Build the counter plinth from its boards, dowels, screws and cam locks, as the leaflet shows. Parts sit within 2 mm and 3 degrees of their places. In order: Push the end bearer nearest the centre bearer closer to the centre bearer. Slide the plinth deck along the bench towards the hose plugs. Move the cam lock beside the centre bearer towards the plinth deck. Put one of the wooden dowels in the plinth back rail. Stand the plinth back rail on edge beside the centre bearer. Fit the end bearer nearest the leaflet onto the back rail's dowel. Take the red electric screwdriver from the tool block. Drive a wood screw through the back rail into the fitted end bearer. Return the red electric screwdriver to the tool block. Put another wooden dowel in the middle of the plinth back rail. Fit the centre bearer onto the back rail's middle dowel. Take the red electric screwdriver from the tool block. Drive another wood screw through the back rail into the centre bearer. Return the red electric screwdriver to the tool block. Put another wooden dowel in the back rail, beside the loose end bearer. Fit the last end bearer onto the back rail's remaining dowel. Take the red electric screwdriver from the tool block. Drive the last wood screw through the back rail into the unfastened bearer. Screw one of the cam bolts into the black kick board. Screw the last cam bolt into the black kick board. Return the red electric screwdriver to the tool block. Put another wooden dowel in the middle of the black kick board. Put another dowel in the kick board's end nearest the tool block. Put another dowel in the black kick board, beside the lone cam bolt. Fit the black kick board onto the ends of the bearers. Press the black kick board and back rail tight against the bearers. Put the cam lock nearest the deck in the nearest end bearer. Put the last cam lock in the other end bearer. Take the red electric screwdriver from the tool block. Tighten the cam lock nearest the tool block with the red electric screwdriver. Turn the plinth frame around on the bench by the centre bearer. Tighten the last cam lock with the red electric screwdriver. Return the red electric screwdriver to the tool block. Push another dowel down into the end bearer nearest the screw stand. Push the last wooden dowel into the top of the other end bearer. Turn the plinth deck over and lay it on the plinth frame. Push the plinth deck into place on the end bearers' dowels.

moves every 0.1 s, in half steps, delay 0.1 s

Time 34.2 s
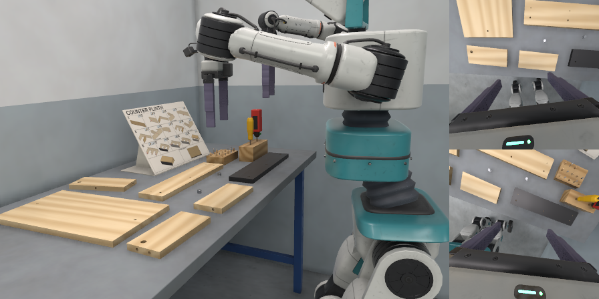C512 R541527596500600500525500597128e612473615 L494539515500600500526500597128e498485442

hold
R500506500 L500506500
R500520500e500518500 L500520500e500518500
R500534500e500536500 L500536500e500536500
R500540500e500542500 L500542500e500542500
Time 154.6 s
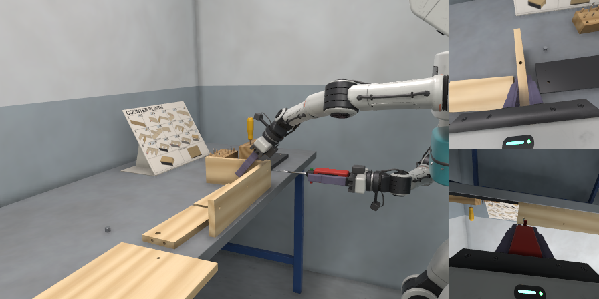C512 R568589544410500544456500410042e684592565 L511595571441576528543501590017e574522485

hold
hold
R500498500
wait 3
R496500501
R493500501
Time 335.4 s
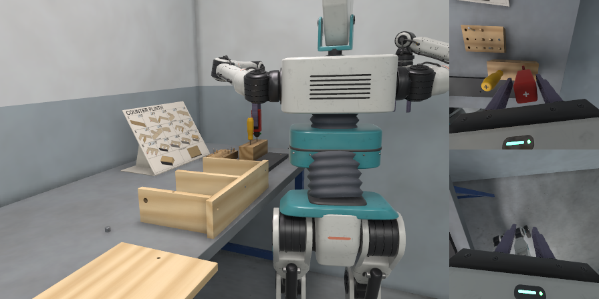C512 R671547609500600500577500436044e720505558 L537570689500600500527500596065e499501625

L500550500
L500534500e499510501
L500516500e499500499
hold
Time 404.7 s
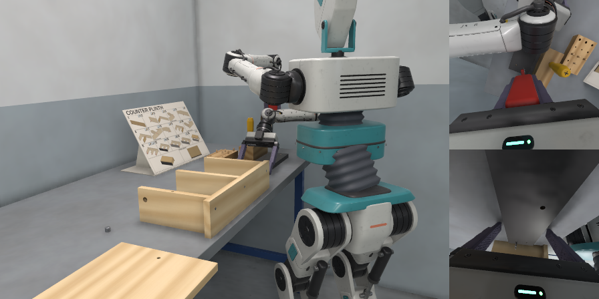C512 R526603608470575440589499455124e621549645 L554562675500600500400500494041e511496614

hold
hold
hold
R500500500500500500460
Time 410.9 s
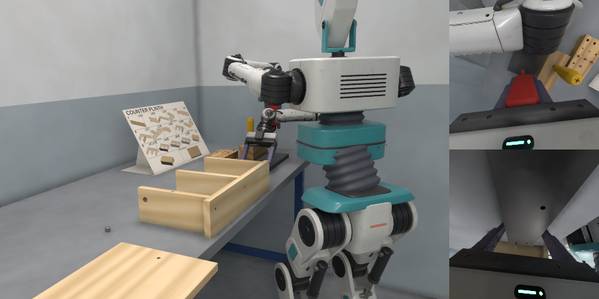C512 R526604608470575441589500454100e621549645 L555571674500600500400500492041e510501615

hold
hold
L500538500
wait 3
L500536500
hold
L500538500
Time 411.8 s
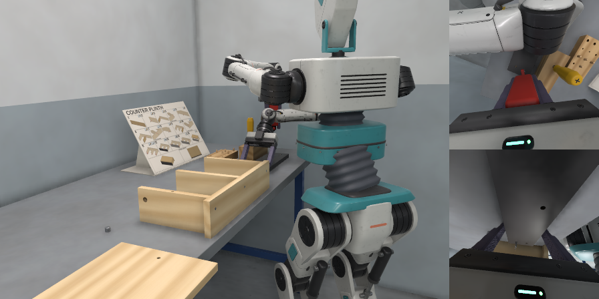C512 R526604608470575441589500454100e621549645 L555571674500600500400500492041e510501615

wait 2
L500532500
L500524500
L500514500
L500502500
L500486500
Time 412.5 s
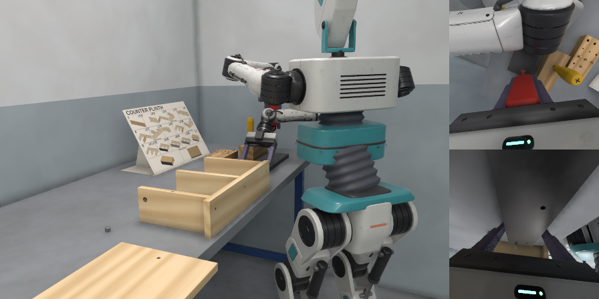C512 R526604608469575441589500454100e621549645 L555571674500600500400500493041e510501614

L500472500
L501472499
hold
hold
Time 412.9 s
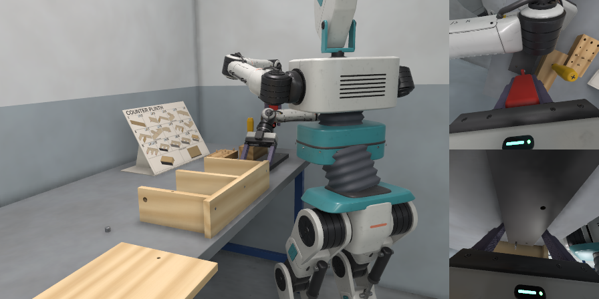C512 R526604608470575441589500454100e621549645 L555567674501600500400501494041e510499614

hold
R501498499499500499524 L494496506501516501500
R501494499 L491492511501530501500
R500476500 L490492513503536500500
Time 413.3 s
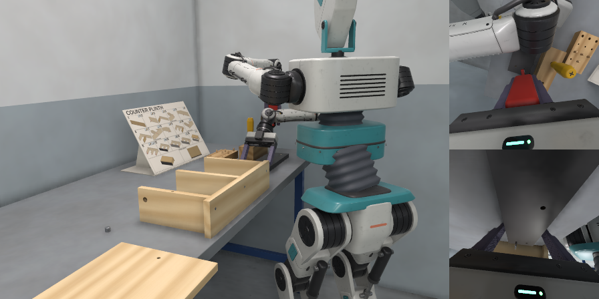C512 R526603608470575440589499454100e621549645 L554566676500600500400500506041e510499614

R500452500 L491492511503536500500
R500446500 L490492510501536501500
R500450500 L490492513501538501500
R500470500 L489490514501546501500
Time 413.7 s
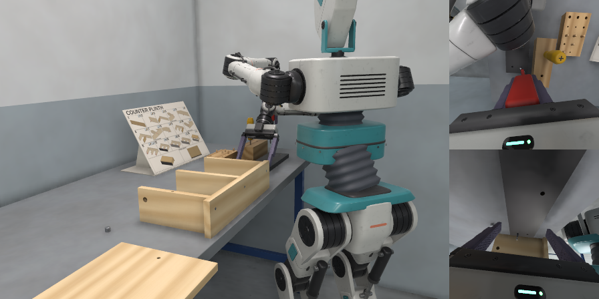C512 R526593608470575440589499454124e621545647 L552565678500600501405499530041e510499614

R501490501 L484488515501556501500
L483488517501562501500
L482488518501564501500
L482488515501564501500
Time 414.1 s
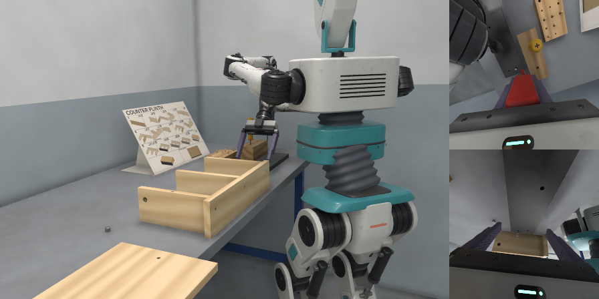C512 R526591608470575440589499454124e621543647 L548563682500600503430498572041e511500615

L482488515500564503500
L480490514500562503500
L483490514500562503500
L482490513499564501500
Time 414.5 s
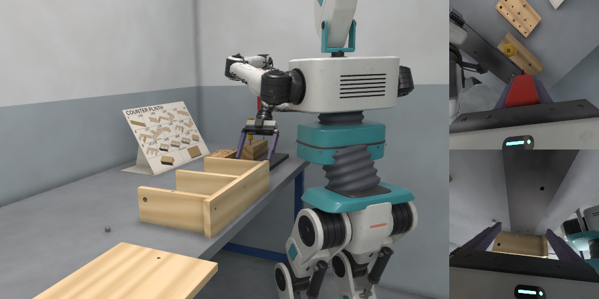C512 R526591608470575440589499454124e621543647 L544561685500600503465497594041e512500615

L482490513499564501500
L480490511499564501500
L480490511499564501500
L482492510499564501500
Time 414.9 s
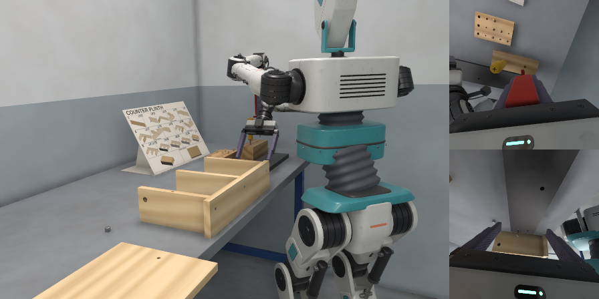C512 R526591608470575440589499454124e621543647 L540559688500600501520499598041e515501616

L483492508497558500500
L489494506497536500500
hold
L500498500501502501500
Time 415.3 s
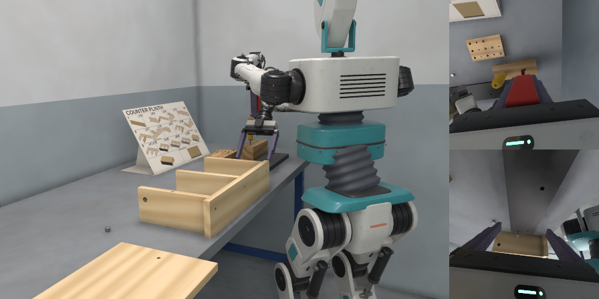C512 R526591608470575440589499454124e621543647 L537558689500600500546500589041e517501617

hold
hold
L500512503
L501526504
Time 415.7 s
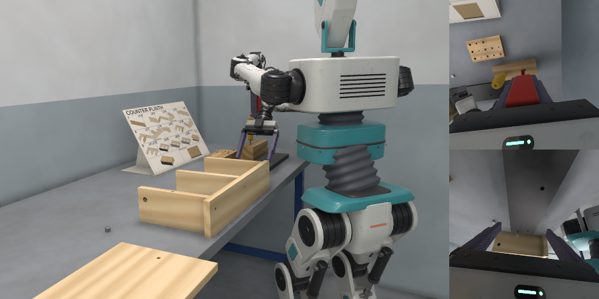C512 R526591608470575440589499454124e621543647 L537558689500600500546500589041e517501617

L501526504
L501514501
L500504500
hold
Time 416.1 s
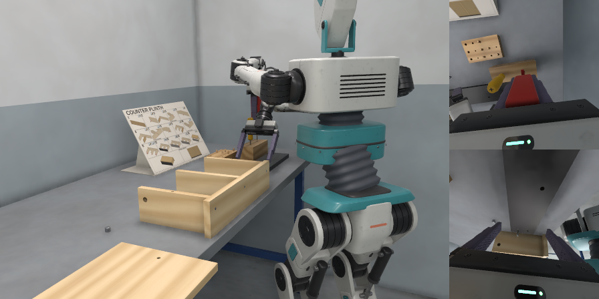C512 R526591608470575440589499454124e621543647 L537563690500600500546500589041e517504618

L499498499499500499500
hold
hold
L501502501
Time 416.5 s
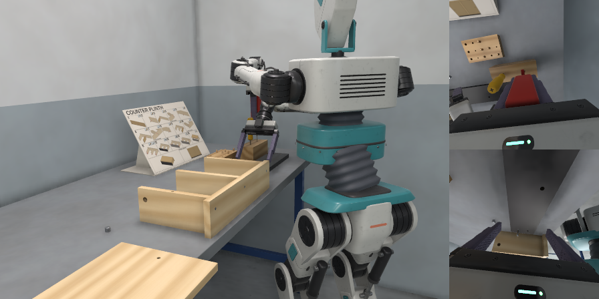C512 R526591608470575440589499454124e621543647 L537563690501600500546500589041e517504618

L500506500
L500508500
L500508500
L500508500
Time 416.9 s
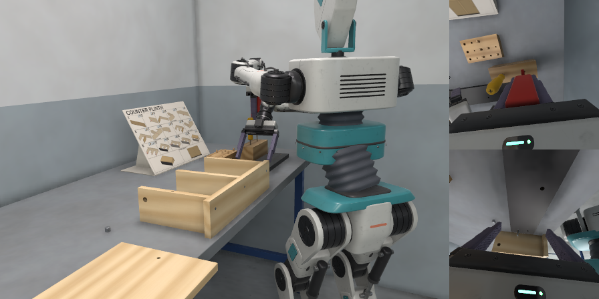C512 R526591608470575440589499454124e621543647 L537565690501600500546500589041e517505618

L500506500
L500502500
L500500500
hold
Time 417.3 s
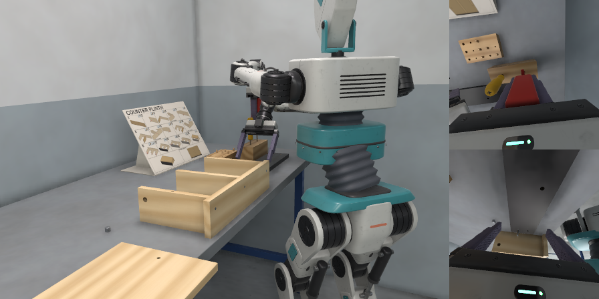C512 R526591608470575440589499454124e621543647 L537567690501600500546500589041e517505618

hold
L500520500
L500542500
L500552500
L500548500
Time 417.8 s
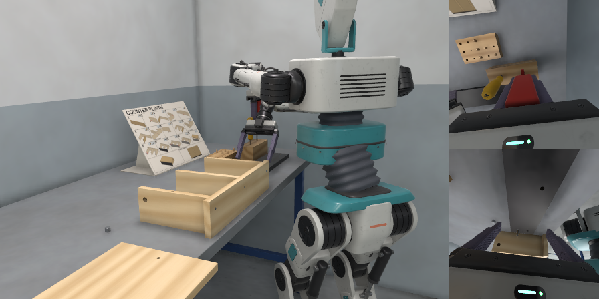C512 R526591608470575440589499454124e621543647 L537571690501600500546500589041e516508618

L500536500501500501500
L500524500501500501524
L499512501
hold
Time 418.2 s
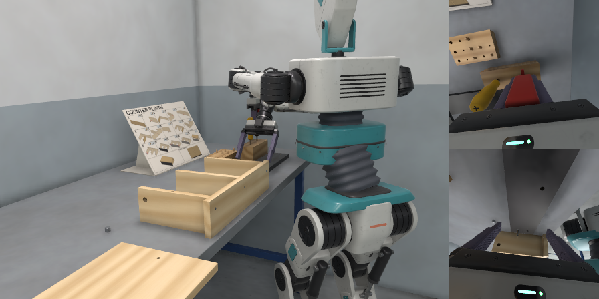C512 R526591608470575440589499454124e621543647 L537580690500600500546500589041e515512618

hold
hold
hold
hold
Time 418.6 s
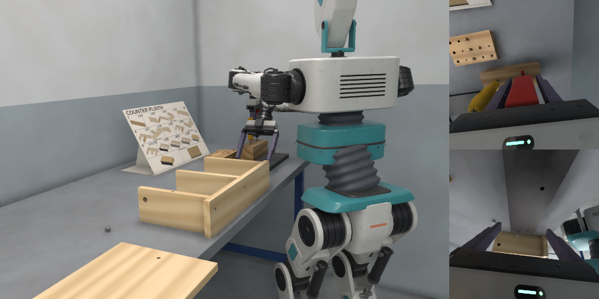C512 R526591608470575440589499454124e621543647 L537580690500600500546500589065e515512618

hold
L500464500
L500430500
L501416499
L501420499
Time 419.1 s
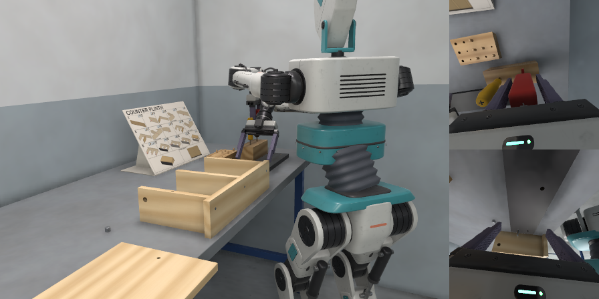C512 R526591608470575440589499454124e621543647 L537573690500600500546500589065e515509618

L500420500
L500418500
L497418497
L487424493500500500460
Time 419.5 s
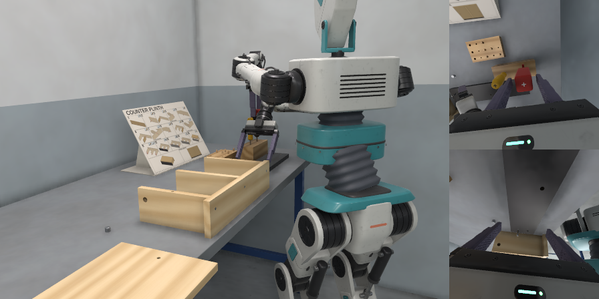C512 R526591608470575440589499454124e621543647 L537555690500600500546500589065e520500618

L455456480500500500460
L424494469500500500460
L420536467499498499500
L436568473499498499473e421526471
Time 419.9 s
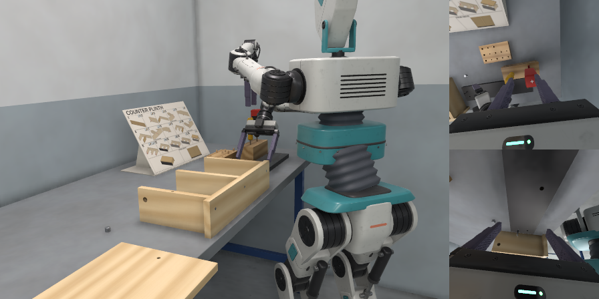C512 R526591608470575440589499454124e621543647 L528545686500600501546499589047e512495614

L455586480499498501500
L463592483
L465596484500498500500
L466596486
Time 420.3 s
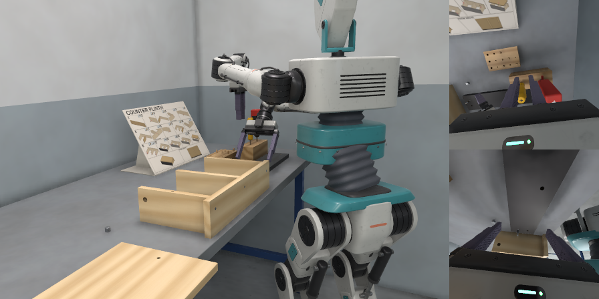C512 R526591608470575440589499454124e621543647 L517562681500600500545500589025e498502608

L466594486500498500500
L469588486
L482554490
L494518497
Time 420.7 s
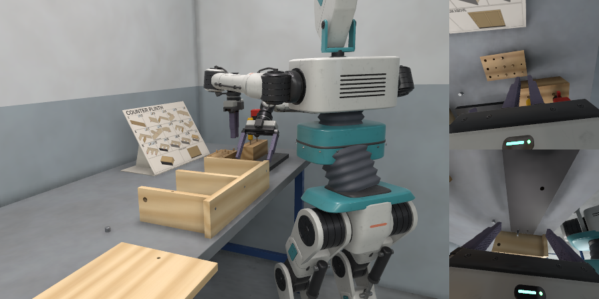C512 R526591608470575440589499454124e621543647 L509585677500600500544500590020e490513604

hold
hold
L500516500
L501532501
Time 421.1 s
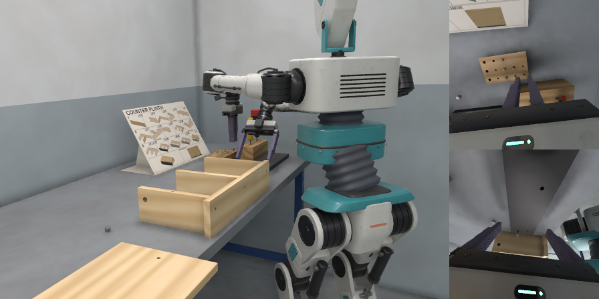C512 R526591608470575440589499454124e621543647 L508585677500600500544500590020e490513604

L501536501
L500528500
L499522499
L500520500
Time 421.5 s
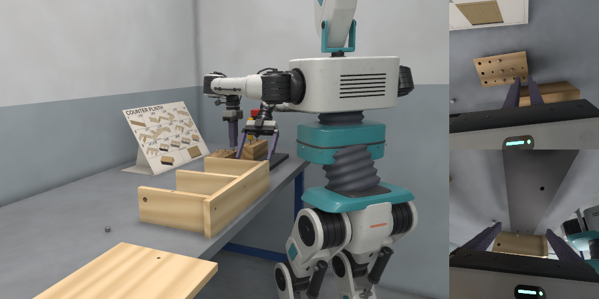C512 R526591608470575440589499454124e621543647 L509592677500600500544500590020e491517605

L500518500
L500514500
L500508500
hold
